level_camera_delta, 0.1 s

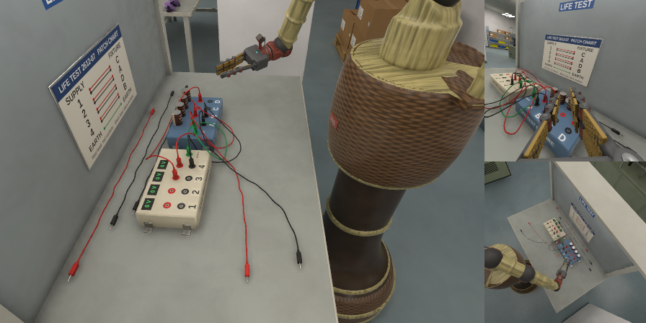R -70 533 1080, -85 14 -51, -53 -25 81, 22. Base. Camera 730, 0 68 73, 100 0 0

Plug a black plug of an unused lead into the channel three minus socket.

R501478465512484504500 B500500500
